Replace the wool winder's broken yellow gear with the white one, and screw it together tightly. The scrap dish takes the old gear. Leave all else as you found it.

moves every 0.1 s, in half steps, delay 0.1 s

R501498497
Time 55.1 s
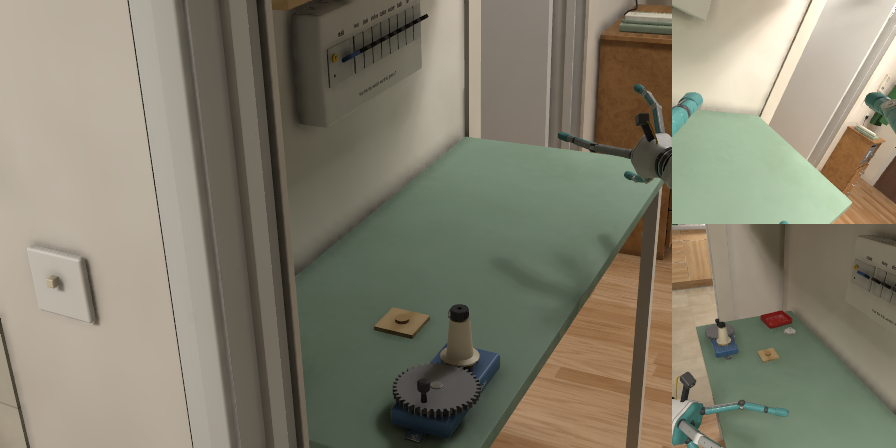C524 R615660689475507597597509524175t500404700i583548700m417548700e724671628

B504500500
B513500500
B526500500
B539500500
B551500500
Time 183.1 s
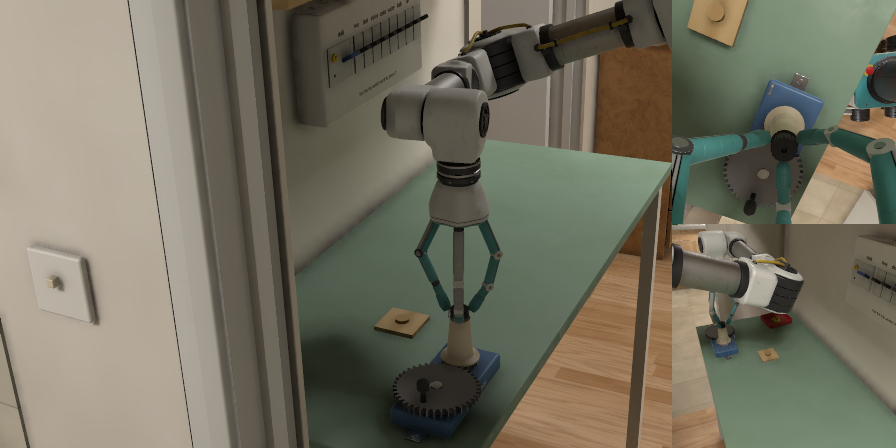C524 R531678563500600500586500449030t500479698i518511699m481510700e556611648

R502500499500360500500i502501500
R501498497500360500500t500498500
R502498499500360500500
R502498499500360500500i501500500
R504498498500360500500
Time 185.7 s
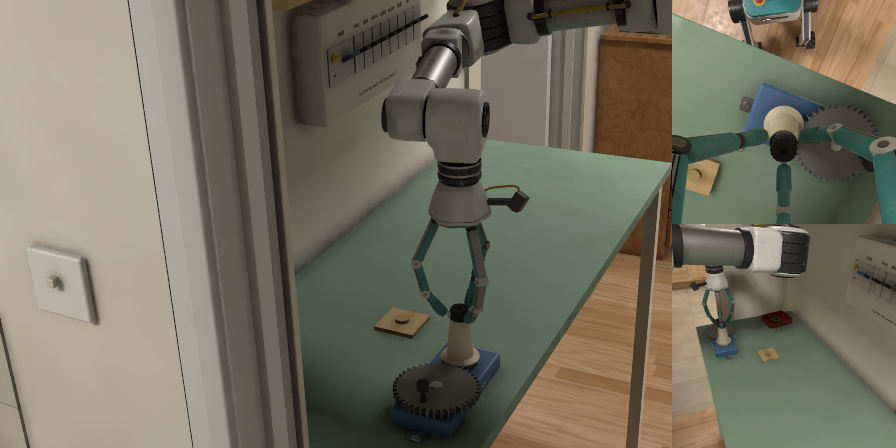C524 R532678563500600500439500421036t500475699i521512699m479512700e551593649

R501498497500506500500t500507500i495497500m505497500
R503498496500508500500t500506498i493496498m507496498
R503498496500518500500t500510496i487493495m513492495
R504498498500552500500t500510497i486492495m514492495
R504498498500592500500
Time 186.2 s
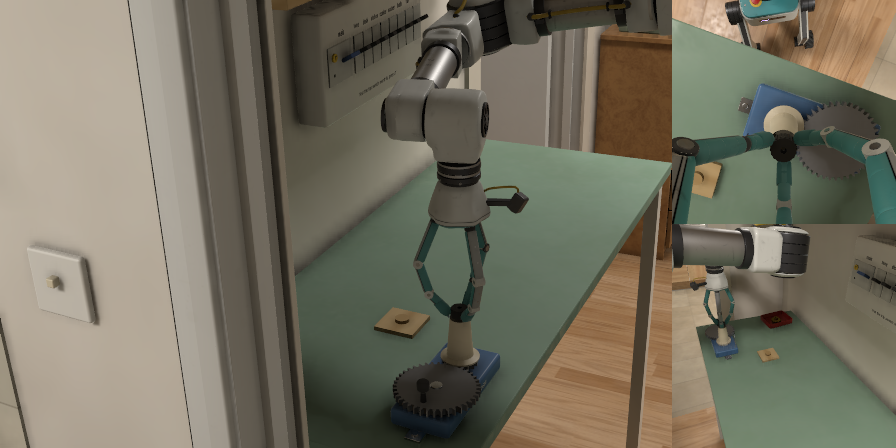C524 R531678563500600500435500424022t500483698i515508699m485509699e551593649

R504498498500620500500m513491495
R504498498500630500500t500509497i486493495m513490495
R504498498500632500500t500511497i484492494m515489494
R504498498500634500500t500512496i482491493m517487493e504510503
R504498498500634500500
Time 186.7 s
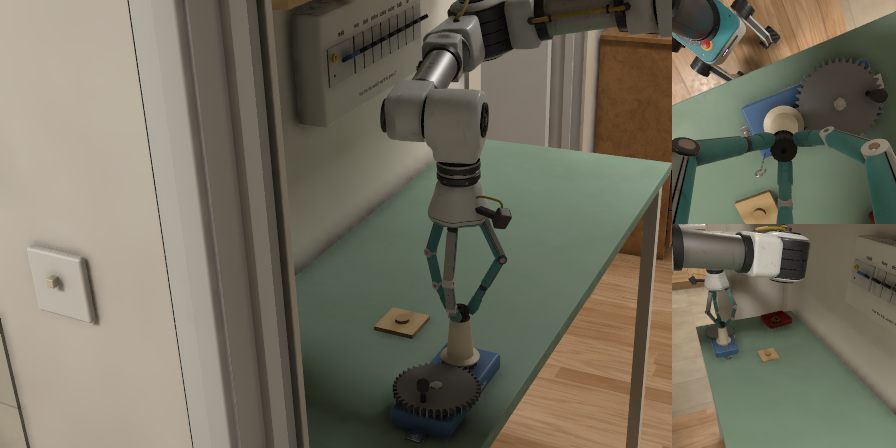C524 R531678563500600500400500494020t500484698i515508699m487509699e551596649

R504498498500634500500t500512496i482490493
R503498496500634500500
R503498496500634500500m517486493
R503498496501634502500
R503498496501632502500
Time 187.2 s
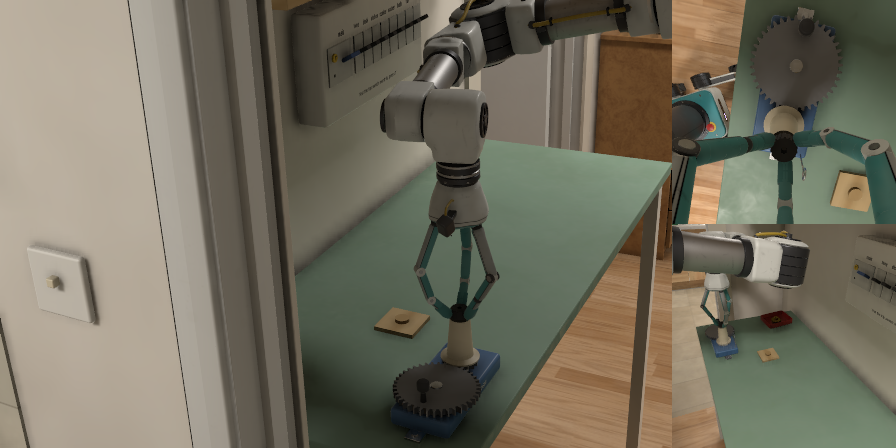C524 R531678563500600500441500581020t500484698i515508699m487509699e552598649

R504498498500632500500
R503498496500634500500
R501498497500634500500
R503498496501634502500
R503498496500634500500
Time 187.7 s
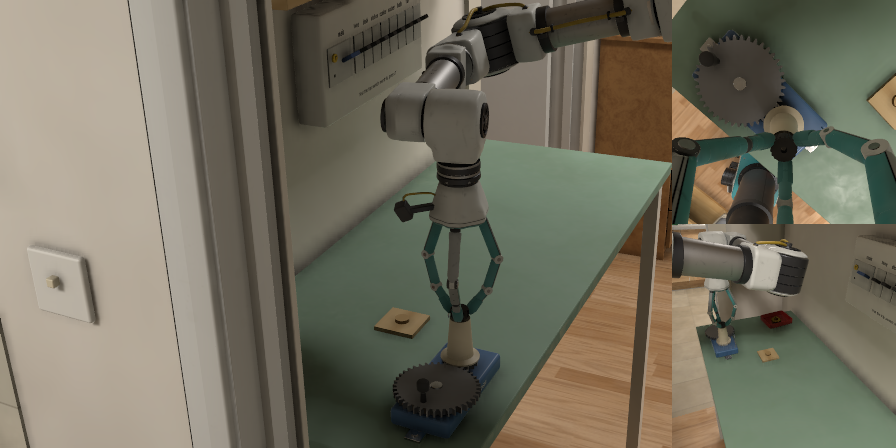C524 R532678563500600500535500594020t500484698i515508699m487509699e553603649

R503498496500634500500
R502498499500634500500i481490493m515485493
R502498499500634500500
R501498497501634502500
R501498497503634501500
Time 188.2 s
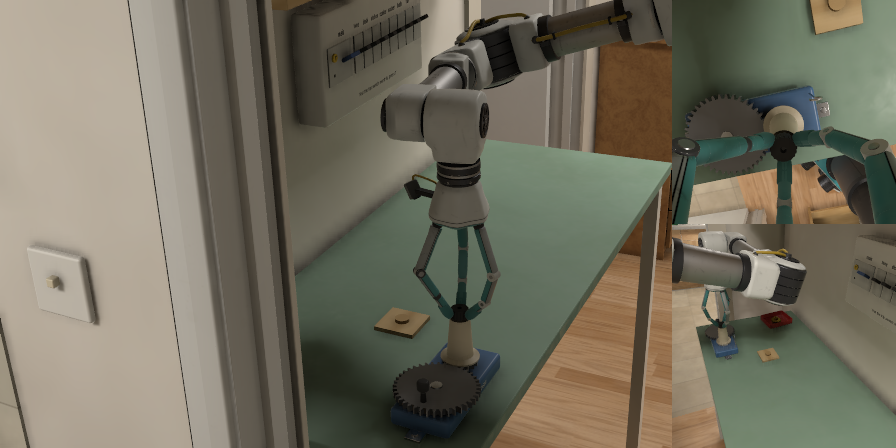C524 R532678563500600500598500522020t500483698i515508699m487508699e555608649

R501498497502632499500
R501498497500632500500
R502498499500634500500
R502498499501634502500
R502498499501634502500e508520498
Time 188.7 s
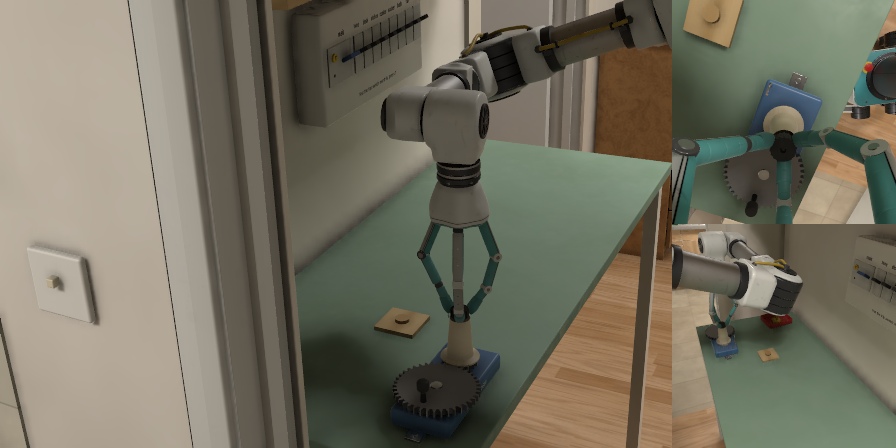C524 R532678563500600500572500431020t500483698i514508699m486508699e556614648

R502498499501626502500
R502498499500590500500
hold
hold
hold
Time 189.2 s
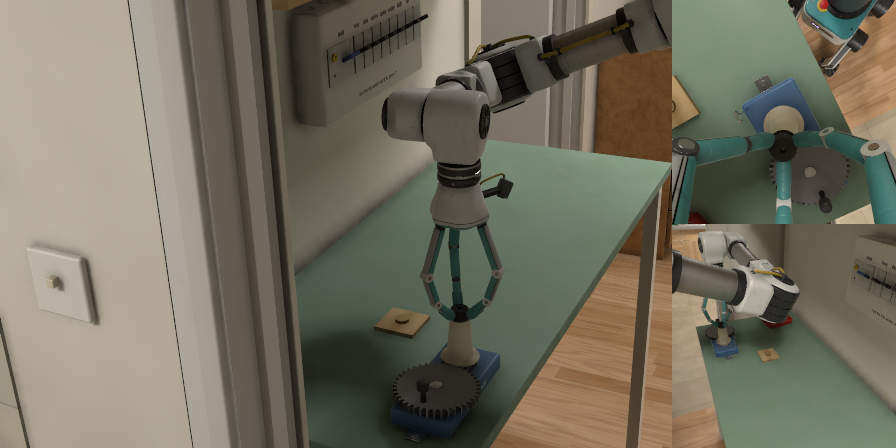C524 R531678563500600500502500400020t500483698i514508699m486508699e558618647

Rt500513496i483489493m517486492
Rt500510497i487492495m513489494
R502498499500498500500t500503499i496497498m504496498
R502498499500494500500t500499500i500501500m499500500
R502498499500476500500t500499500i501501500m499500500
R504498498500454500500t500498500i501501500m499501500
R504498498500418500500t500498500i502500500m498501500
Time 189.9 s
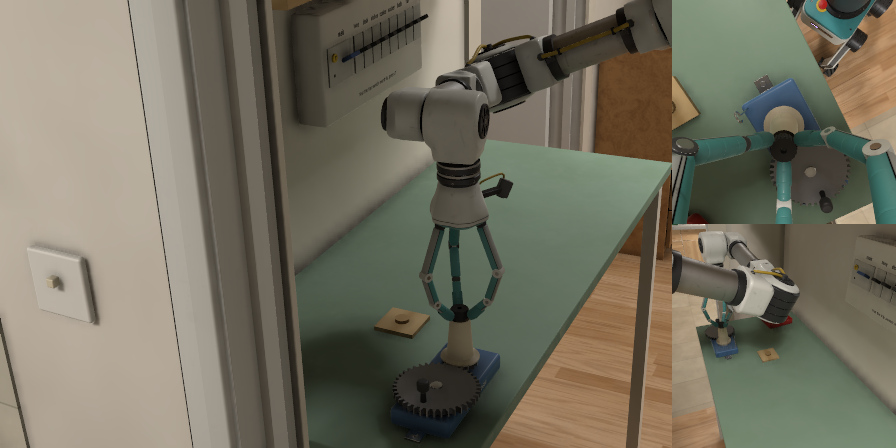C524 R531678563500600500505500400023t500482699i516509699m485509699e558617647

R503498496500386500500t500495500i505502500m495503500
R501498497501364502500m495503500
R501498497500356500500t500497501
R502498499500354500500
R502498499500354500500t500499501
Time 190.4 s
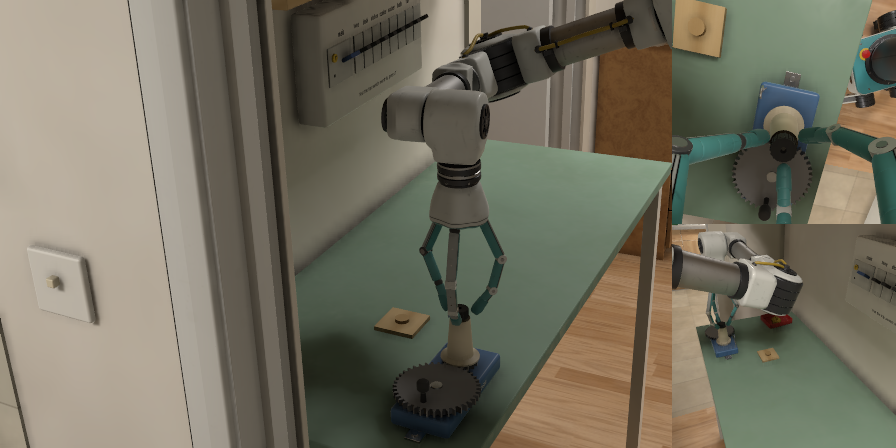C524 R531678563500600500576500435035t500477699i521512699m479512699e556612648

R502498499500354500500
R504498498500354500500
R503498496500354500500
R501498497500354500500
R501498497500354500500
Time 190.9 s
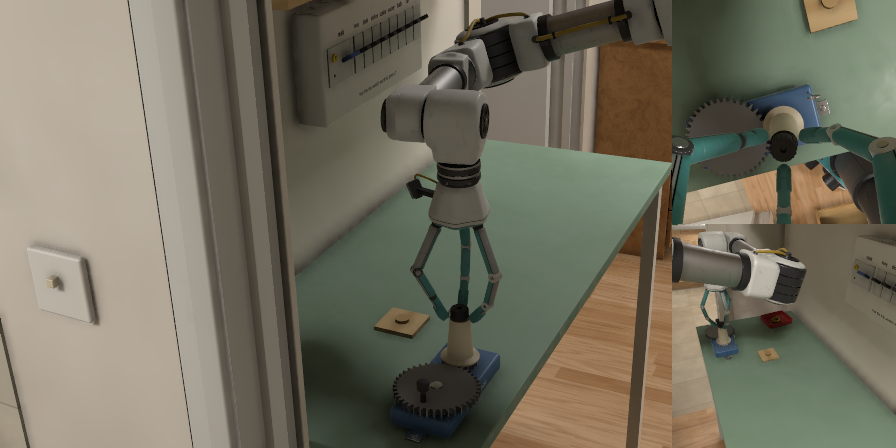C524 R532678563500600500593500537036t500476700i521512699m479512699e554606649

R502498499500354500500
R504498498500354500500
R502498499500354500500
R504498498500354500500
R501498497500354500500
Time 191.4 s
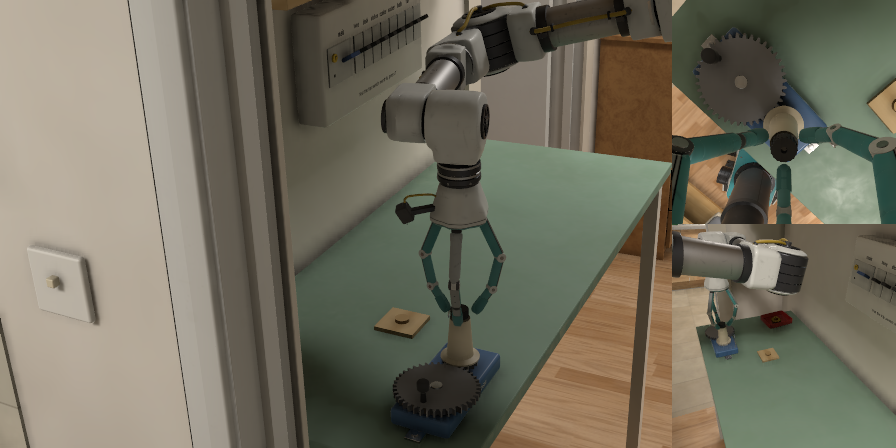C524 R532678563500600500511500599036t500476700i521512699m479512699e553601649

R502498499500354500500
R502498499500354500500
R503496496500354500500
R503498496500354500500
R503498496502352499500
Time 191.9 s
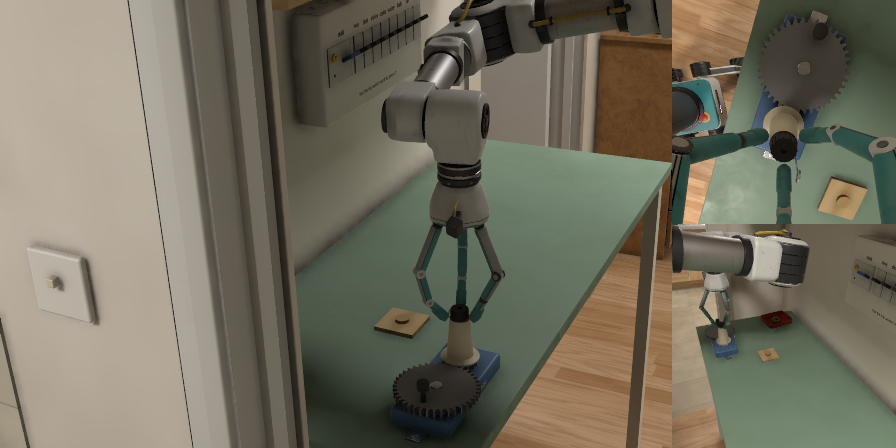C524 R531678563500600500417500556036t500476700i521512699m479512699e552597649

R502498499502360499500
R502498499502402499500
R502498499500450500500
R502498499500484500500
hold
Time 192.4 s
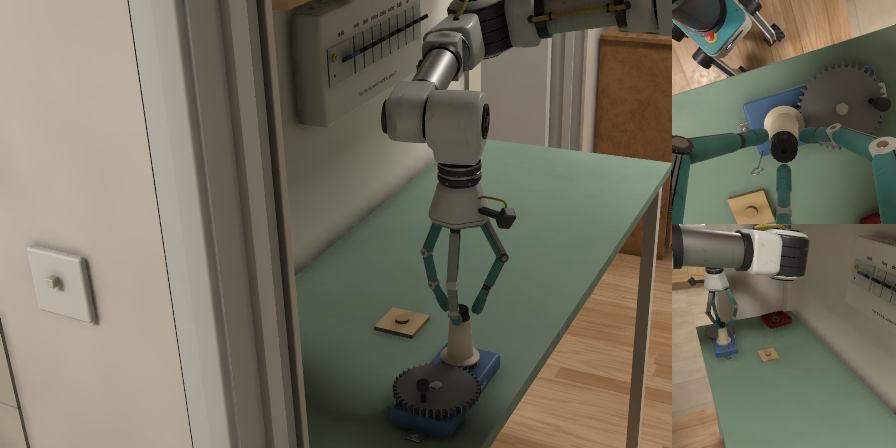C524 R532678563500600500403500474036t500476700i521512699m479512699e551594648

hold
R501498497500502500500t500503500i498499500m502499500
R503498496500506500500t500509500i493496500m507496500
R503498496500510500500t500502500i499500500m502499500
R504498498500518500500t500507498i491495498m509495498
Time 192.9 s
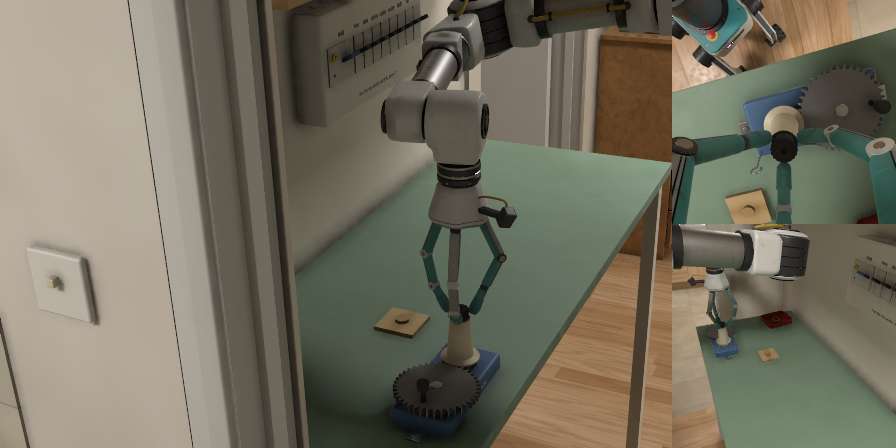C524 R532678563500600500403500474026t500481700i517510699m483510699e551594649

R502498499500544500500t500514495i483490494m517490494
R502498499500576500500t500522492i474485489m526485489
R502498499500598500500i475487489
R502496499500608500500i474489489m523484489
R502496499500610500500t500518494
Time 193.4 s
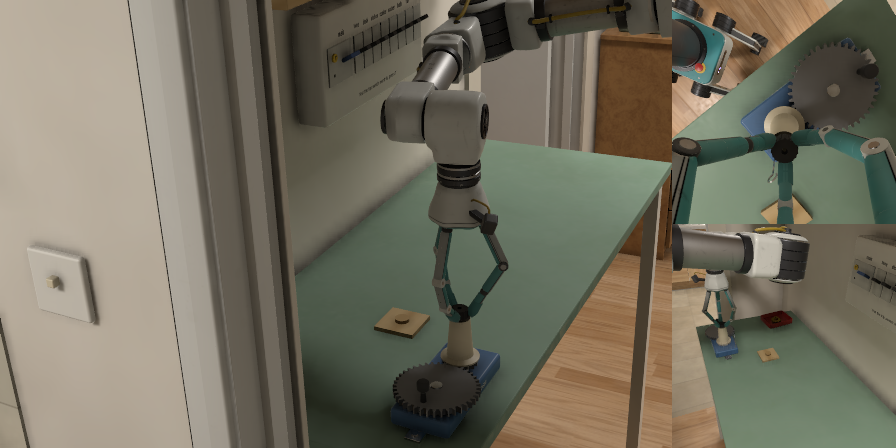C524 R532678563500600500402500519019t500485698i515506698m487509698e551596649

R502496499501610502500
R502496499501610502500
R502496499501610502500
R502496499500612500500i473490490
R502496499500610500500
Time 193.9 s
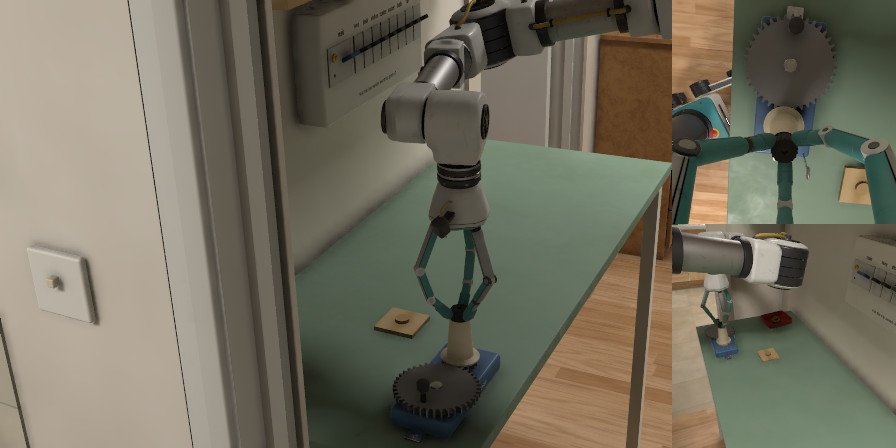C524 R531678563500600500447500585019t500485698i515506698m486509698e552599649

R504496498500610500500
R504496498500610500500i474491489m523484489e504508503
R504496498500610500500
R504496498500610500500
R504496498501610502500
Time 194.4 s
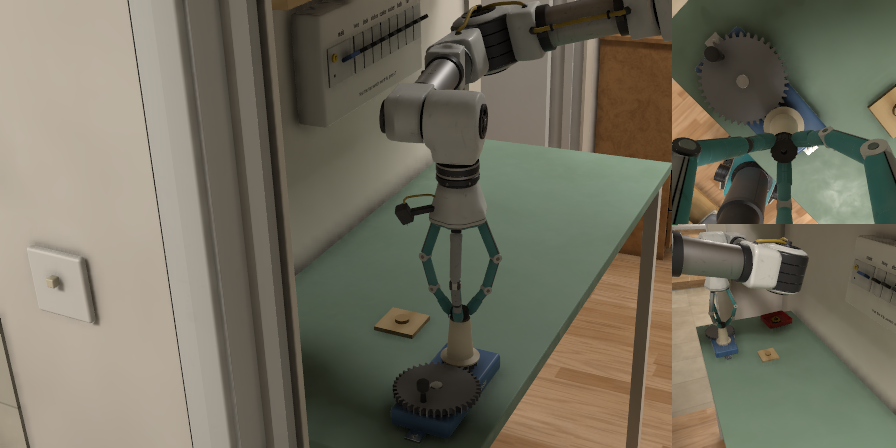C524 R531678563500600500526500597019t500485698i514507698m486508699e553602649

R504496498501610502500
R505496497500610500500
R505496497500610500500i473491489m523484489
R504496498500612500500
R505496497500610500500
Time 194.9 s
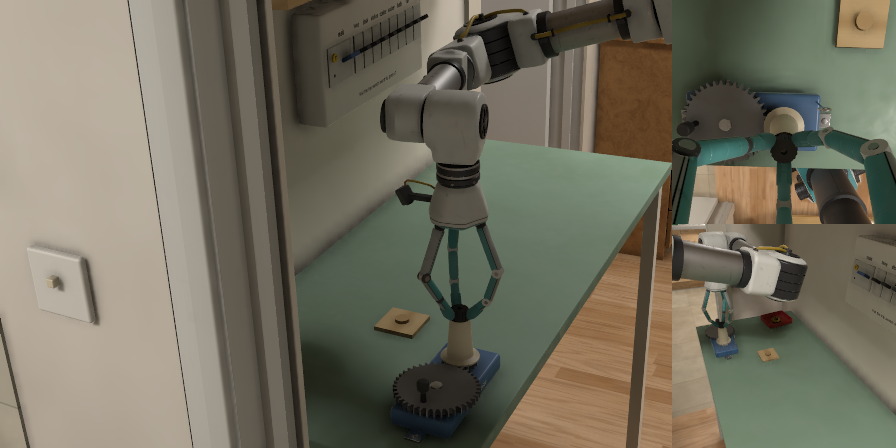C524 R531678563500600500588500547019t500485698i514507698m486508699e554605649

R504496495500610500500
R504496495500610500500
R504496498500612500500i471495489m521481489
R504496498500608500500i469498489m519479490
R504498498500466500500i468500489m517477490
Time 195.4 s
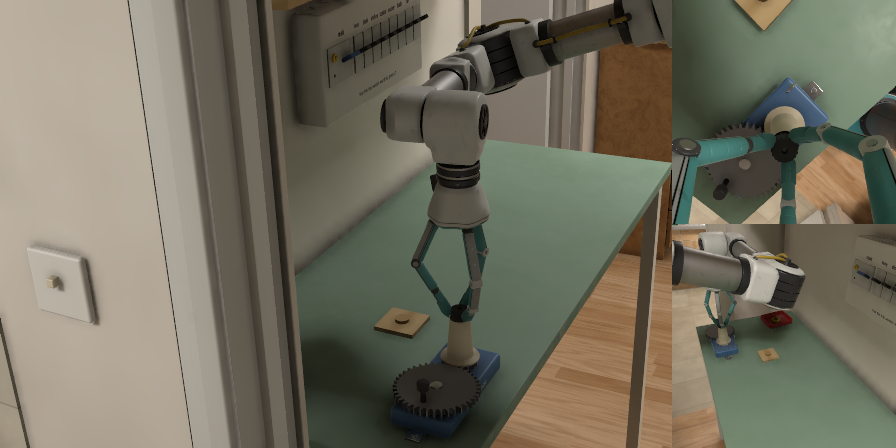C524 R531678563500600500595500467019t500485698i516503698m489512698e555610648

Ri467501489m516475490
hold
hold
hold
R502498492500508500500t500523492i466494486m529475484
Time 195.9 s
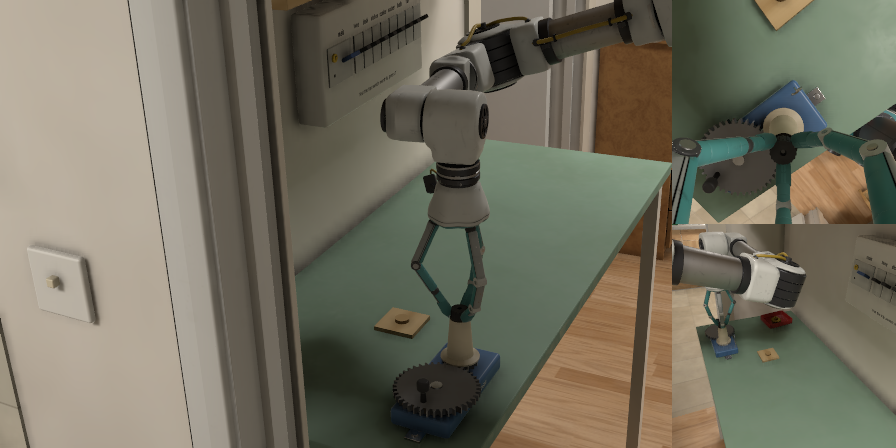C524 R531679564500600500599500489019t500485698i513507698m484508699e555609649

R502498492500520500500t500524491i465493485m531475483
R502498492500528500500i464493484
R502498492500532500500m530474483
R502496492500532500500
R503496494500530500500i462496484m529471483
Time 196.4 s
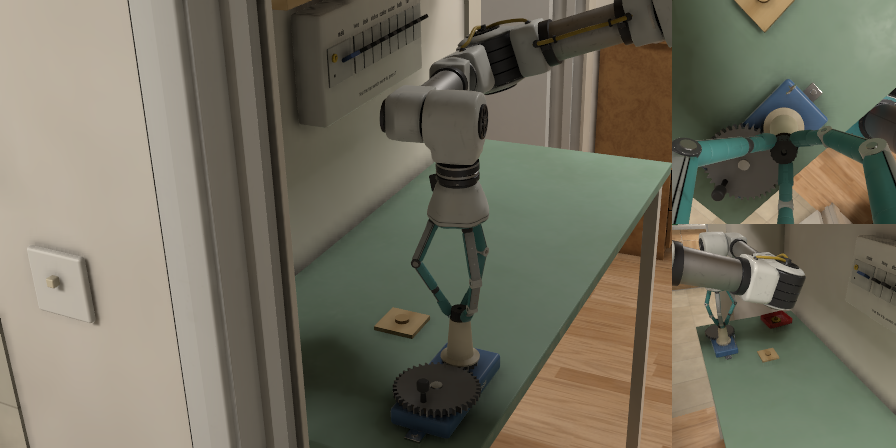C524 R531679563500600500597500474018t500485698i514505698m486510699e555610648

R503496494500524500500
R503496494501518502500i460498484m526469483
R503498494501514502500
R503496494498512501500i459501484m524467483
R503498496500498500500
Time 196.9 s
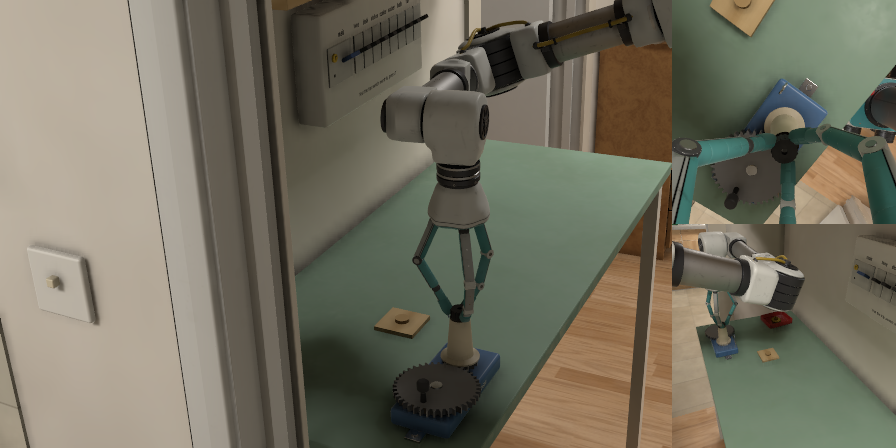C524 R531679563500600500592500460019t500485698i515503698m488512698e555611648

Rt501523491i458503484m523466483
hold
Rt501525491i464492484m524465482
Rt501526490i493475493m523471485
R512496500t500515495i504491501m510498497
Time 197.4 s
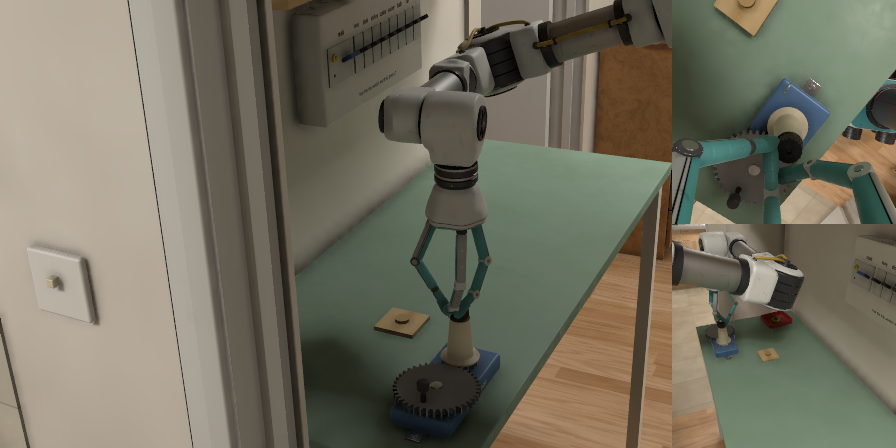C524 R530679563500600501592501461020t500489697i477507685m494488692e555610648

R513494499t500501500i504503503m497507503
R516494500t500496501i503508502m491510505
Rt500496500i503508501m492510503
Rt500498499i503506500m495509502
Rt500499499i502505500m498507501
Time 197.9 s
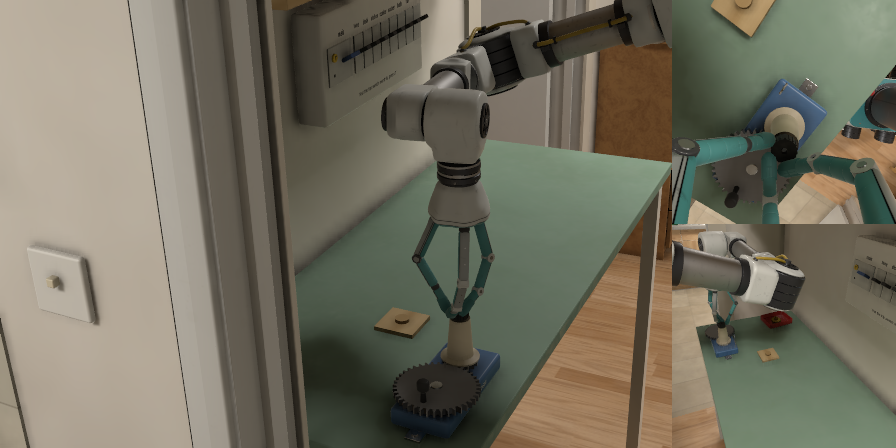C524 R531678563500600500592500461023t500483698i485510689m483492696e555610649

Rt500494500i514504504m494510502
Rt500491501i525502508m494516503
Rt500492502i527500509m495518504
R503500501500498500500t500498501i526504509m500510502
R500500500500496500500t500502501i518498505m502503501
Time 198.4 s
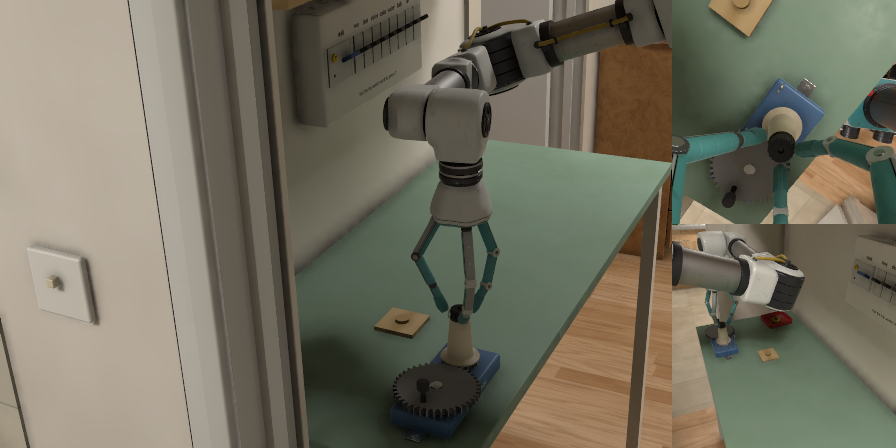C524 R532678563500600500592500461035t500473699i511514697m476511700e556610649

R501498497500482500500i507498501
R503498496500464500500t500501500
R503498496500440500500i498499499
R501498497500420500500
R501498497500406500500
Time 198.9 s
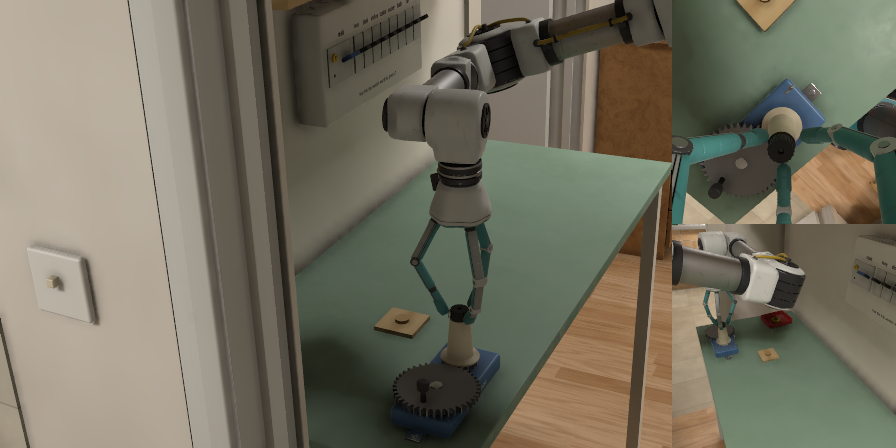C524 R532678563500600500599500484036t500476699i521513699m479512700e555609649

R503498496500400500500
R504498498500400500500
R504498498500400500500
R501498497500420500500
R501496497500452500500
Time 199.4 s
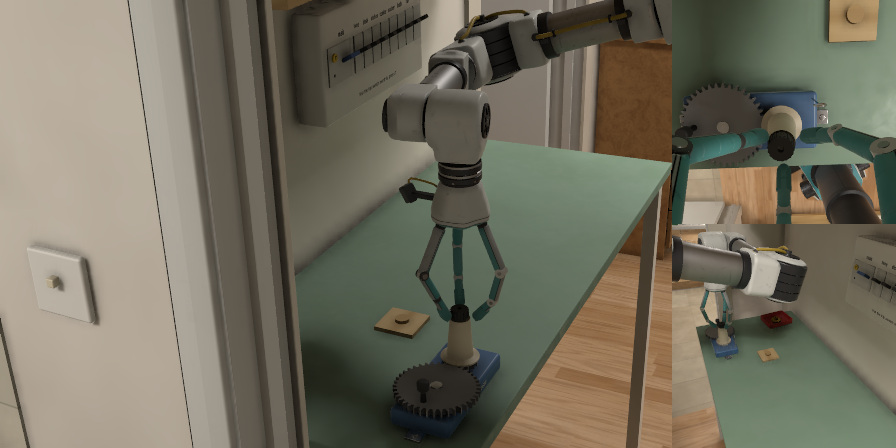C524 R532678563500600500584500554036t500476699i521513699m479512700e554606649

R503498496500480500500
hold
hold
R502498499m501499500
Rt500506500i495497500m506497500
Rt500511500i490494500m509495500
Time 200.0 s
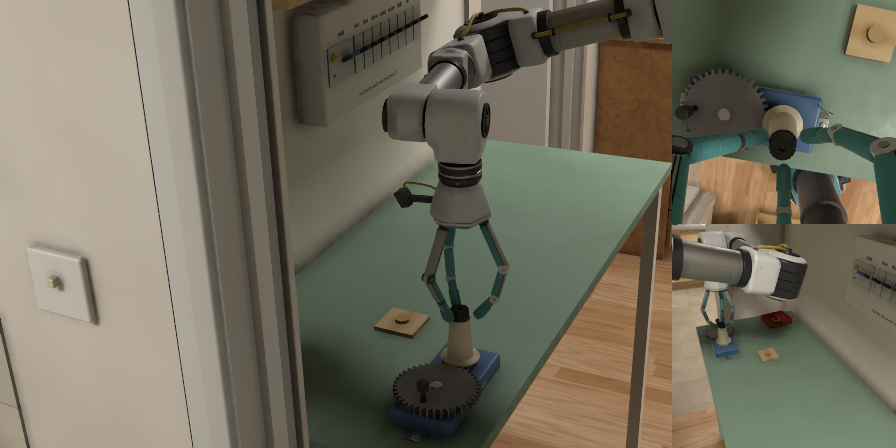C524 R532678563500600500575500566036t500476699i521513699m479512700e554605649

Rt500504499i495497499m506497498
Rt500509497i489493496m512493495
Rt500516493i482489491m519489491
Rt500519493i479487490m522487490
Rt500512496i488492495m513492495
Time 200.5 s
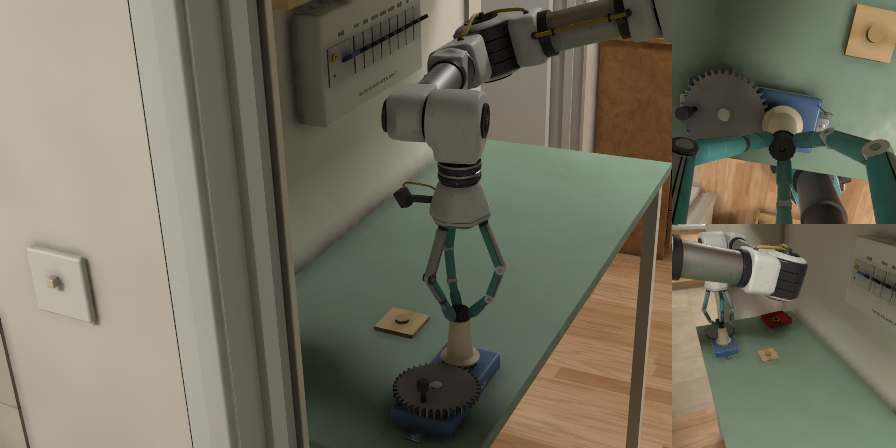C524 R532678563500600500575500566020t500482698i513509698m487508698e554605649

hold
Ri489491496
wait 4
R504496498
Ri489490495m513491495
hold
hold
R504496498500502500500t500514496i486489494m515490494
R504496498500504500500t500517494i484487492m518489492
R504496498500508500500t500519493i481486491m520487491
R504496498500512500500
R504496498500522500500t500515495i485488493m515489493
